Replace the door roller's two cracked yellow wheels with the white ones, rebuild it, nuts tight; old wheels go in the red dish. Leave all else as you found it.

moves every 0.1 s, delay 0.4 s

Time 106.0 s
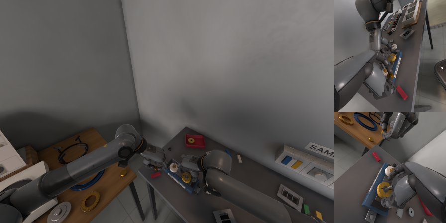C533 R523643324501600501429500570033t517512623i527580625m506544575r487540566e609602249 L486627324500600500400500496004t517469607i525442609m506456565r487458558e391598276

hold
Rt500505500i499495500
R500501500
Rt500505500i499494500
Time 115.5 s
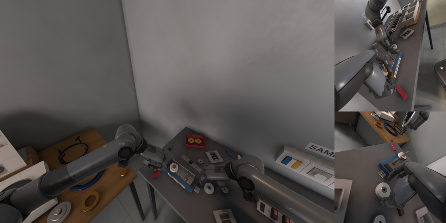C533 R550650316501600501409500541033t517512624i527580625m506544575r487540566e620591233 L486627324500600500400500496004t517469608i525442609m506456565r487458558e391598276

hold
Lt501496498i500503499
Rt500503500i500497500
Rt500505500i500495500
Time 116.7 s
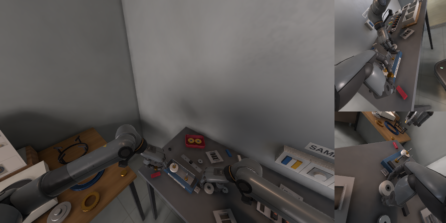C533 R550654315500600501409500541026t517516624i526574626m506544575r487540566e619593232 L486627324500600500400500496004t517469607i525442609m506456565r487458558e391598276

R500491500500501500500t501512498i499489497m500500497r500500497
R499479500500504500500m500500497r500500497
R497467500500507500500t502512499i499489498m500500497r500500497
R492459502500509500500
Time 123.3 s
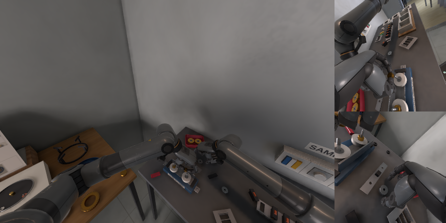C533 R548649350500600500429500570033t516513623i527580625m506543575r487540567e608599256 L521633325499600500403499523004t517469608i525442609m506456565r487458558e420604298

hold
hold
hold
L499501500
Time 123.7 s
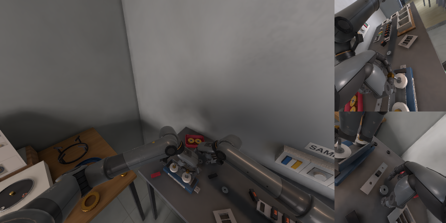C533 R549649350501600501429500570033t516513623i527580625m506543575r487540567e608599256 L523636326500600501403500524004t517469608i525442609m506456565r487458558e422605298

L499503499
L499505499
L500506500
L500506500
L500506500
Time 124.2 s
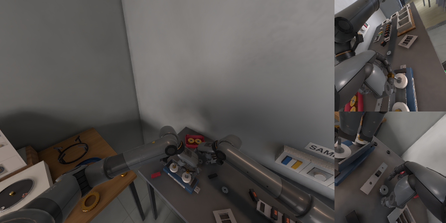C533 R549649350501600501429500570033t516513623i527580625m506543575r487540567e608599256 L523636326500600501403500524004t517469608i525442609m506456565r487458558e422605298

L500505500
L500505500
L500506500
L500506500
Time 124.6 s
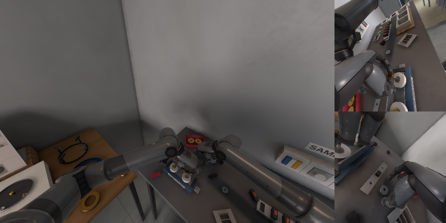C533 R549649350501600501429500570033t516513623i527580625m506543575r487540567e608599256 L523638326500600501403499524004t517469608i525442609m506456565r487458558e421606297

L500505499
L500505499
L500505500
L500506500
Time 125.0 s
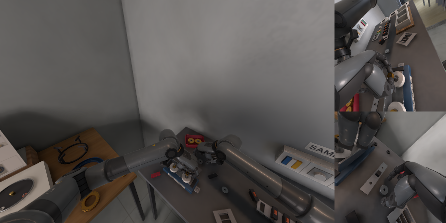C533 R549649350501600501429500570033t516513623i527580625m506543575r487540567e608599256 L523641326500600501403499524004t517469608i525442609m506456565r487458558e421606296

L500506500
L500505500
L500505500t500497498
L500506500
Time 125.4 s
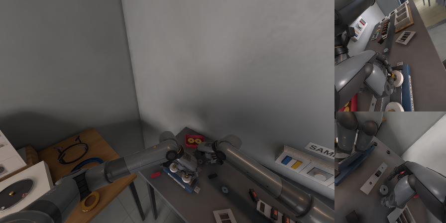C533 R549649350501600501429500570033t516513623i527580625m506543575r487540567e608599256 L523643326500600501403499524004t517469608i525442609m506456565r487458558e421607296

hold
L499502500
hold
hold
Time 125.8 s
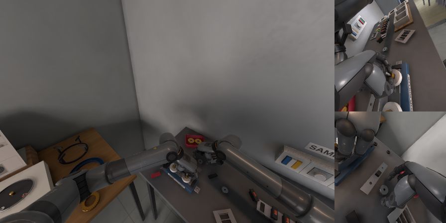C533 R549649350501600501429500570033t516513623i527580625m506543575r487540567e608599256 L523646326500600501403499524004t517469608i525442609m506456565r487458558e422608295

R499506500t501504500i500496500
R499511499t500505500i499495500
R500511499i499495500
R500508500t500504500i500495500
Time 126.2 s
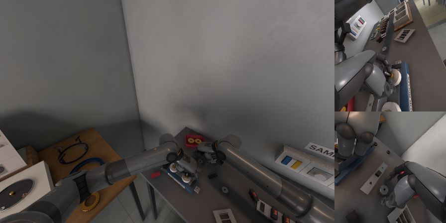C533 R549649350501600501429500570033t516513623i527580625m506543575r487540567e608599256 L523646326500600501403500524004t517469607i525442608m506456565r487458558e421608295

Rt500504500
Rt500501500i500497499
Rt500505500i499493499m500500499r500500498
Rt501500500i500499500m500501500r500500499
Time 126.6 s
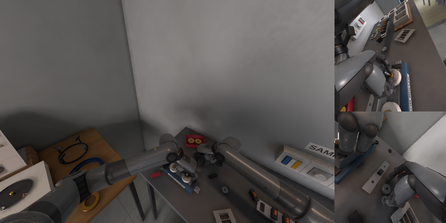C533 R548653350501600500429500570026t517517623i526576625m506543575r487540567e608600255 L523646326500600501403500524004t517469607i525442608m506456565r487458558e421608295

Rt501504500i500496500m500500499 Lt501498500i500503499
R500501501t500503500m500500501r500500501 L499501500t500499500i500501500
Rt500504500i500496500 L499500500t500501500i500499500
Rt500504500i500496500 Lt500502500
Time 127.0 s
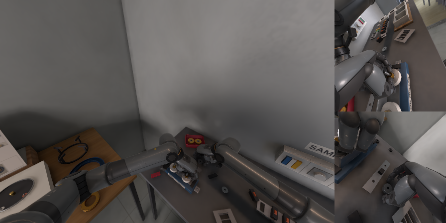C533 R548654350501600501429500570020t517520623i526570624m506544575r487540566e607601255 L523646326500600501403500524004t517469607i525442608m506456565r487458558e421608295

Rt500504500i500496500 L500500500t500502500i500498500
Rt500501500i500499500 Lt500503500i500497500
Rt500504499i500496499m500500499r500500499 L500498500t500504500i501493500m500500502r500500501
Rt500508498i499493498m500500497r500500497 L500492500i501493500m500501505r500501505
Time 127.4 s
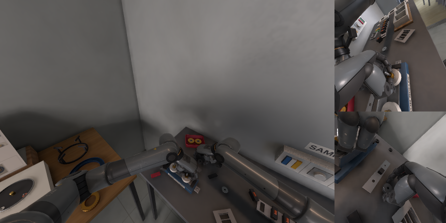C533 R548654350501600501429500570015t517524624i525566625m506544575r487540566e607601255 L523646326500600501403500524005t517470607i525442609m506456565r487458558e421608295

Rt500509498i499492498 L500486500t501500500i500496500m500501507r500502506
R500496499t501509498i499491497m500500497r500500497 L500482500t501499501m500500506r500501505
R500491499m500500497r500500497 L500480500500499500500m500500505r500500504
R500481501500497500500t502509498m500500497r500500497 L501479503500493500500
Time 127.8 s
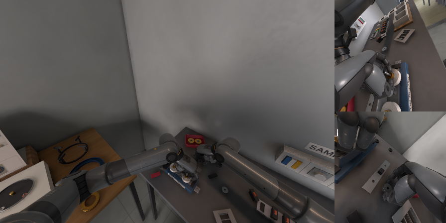C533 R548654350501600501429500570013t517525624i525565625m506544575r487540566e607601255 L523646325500600501403499524010t517473607i525438608m506456565r487458558e421608295

R499471502500493500500m500500497r500500497 L502480506499486500500m500500502
R498463507500491500500 L504483511499483500500
R498460514500490500500m500500497r500501497 L506487516500483500500
R497464524500489500500 L507492519500483500500
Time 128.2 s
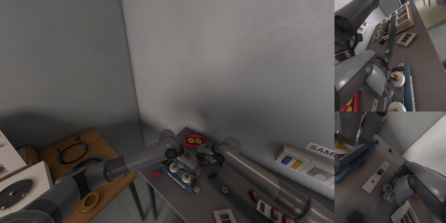C533 R548652350501600501429500570011t516526623i525564624m506544571r487540562e608600255 L523639326500600501403499523012t517474608i526434608m506456573r487460565e421606297

R497470532500489500500m500500497 L507495521500483500500
R496480537500490500500m500500497r500501499 L507498521500483500500
R495487537500491500500 L508500521501483500500
R496493530500493500500 L508503520501483500500
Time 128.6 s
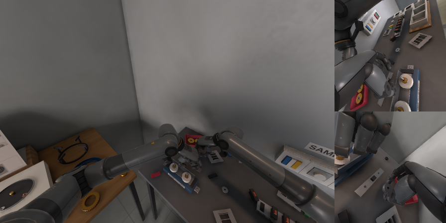C533 R548636355501600501419500559011t516526623i525564624m506544567r487541558e607592265 L525631331499600500400499497012t517474608i526434608m506456575r487459566e423605298

R497496521500496500500 L508505519500483500500
R499498510 L507509517500483500500
R500499503 L506513515501483500500
L505517512501483500500
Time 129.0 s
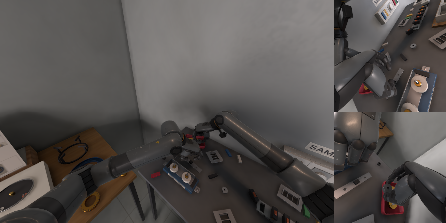C533 R546628368500600501412500548011t516526623i525564624m506544564r487542557e600588276 L528630339499600500403499475012t517474608i526434608m506456575r487459566e426606299

L504519509501483500500
Rt503509499m500501500r500501499 L502521507500483500500
L501521505500483500500
L502521502501483500500
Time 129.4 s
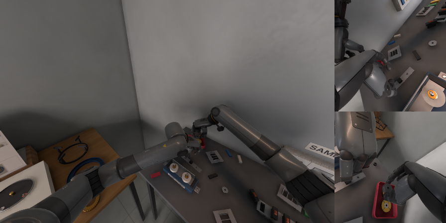C533 R546627374500600501410500544011t516526623i525564624m506544564r487542557e595585281 L531634347499600500413499450012t517474608i526434608m506456575r487459566e432608298

L501522501501484500500
L500521501500487500500
L500519500500492500500
R500500500 L500511500
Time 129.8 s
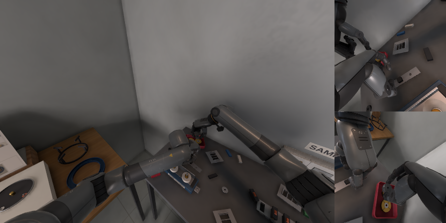C533 R545627374500600501410500544012t517526624i525564624m506545564r486543556e595585281 L532644351499600499431499427012t517474608i526434608m506456575r487459566e437614293

L500504500500499500500
hold
hold
hold
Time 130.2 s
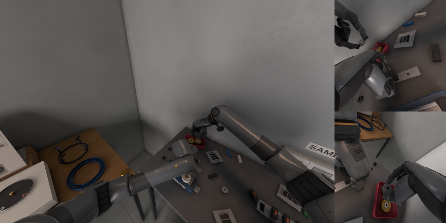C533 R545627374500600501410500544012t517526624i525564624m506545564r486543556e595585281 L532652351499600500444499417012t517474608i526434608m506456575r487459566e439617291

hold
L500504500500499500500
L500509500
L500509499500499500500
L500506500
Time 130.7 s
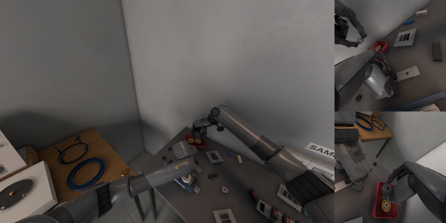C533 R546627374500600501410500545012t517526624i525564624m506545564r486543556e595585281 L532653351499600499444499417012t517474608i526434608m506456575r487459566e439617290

L500503500
hold
hold
hold
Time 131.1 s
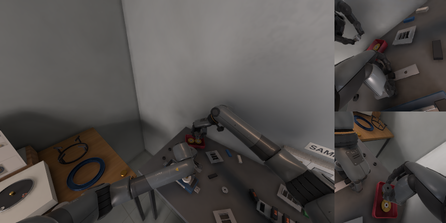C533 R546627374500600501410500545012t517526624i525564624m506545564r486543556e595585281 L532656351499600499446499416012t517474608i526434608m506456575r487459566e440618289

Lt500495500i500504501
L500500500
Li500505500
Li500506500
Li500505500
Lt500499500
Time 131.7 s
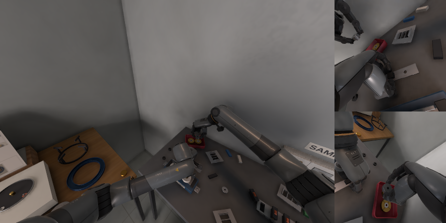C533 R546627374500600501410500544012t517526624i525564624m506545564r486543556e595585281 L532657351499600499446499416011t517473608i526434609m506456575r487459566e440618289

Lt500501499i500501499
Lt501498498i500503498m500500498r500500498
Lt501496497i500505496m500500497r500500497
Li500504497m500500497
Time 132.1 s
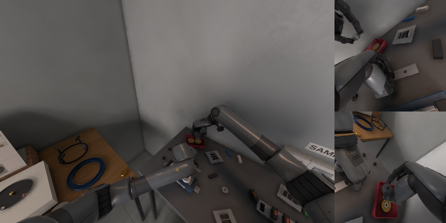C533 R546627374500600501410500544012t517526624i525564624m506545564r486543556e595585281 L532657351499600499446499416004t517469608i525441610m506456575r487459566e440618289

L500500500t500494498i499506497m500500497r500500497
L500501500m500500497r500500497
Lm500500497
L500501499m500500497r500500497
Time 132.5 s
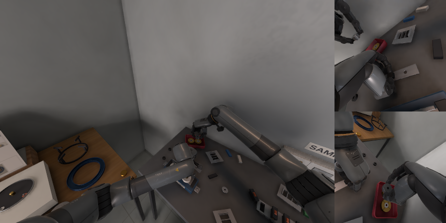C533 R546627374500600501410500544012t517526624i525564624m506545564r486543556e595585281 L532657351499600499446499416003t518469607i525442608m506456573r487459565e440618289

hold
Lm500500497r500499497
hold
Lm500500497r500499498
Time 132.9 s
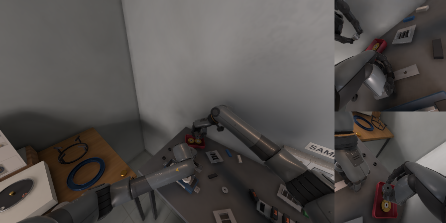C533 R546627374500600501410500544012t517526624i525564624m506545564r486543556e595585281 L532657351499600500446499416003t517469607i525442608m506456569r487459561e440618289

L500499500
L499495500
L499485500500499500500t502494499m500499499r500499499
L500472500501498500500
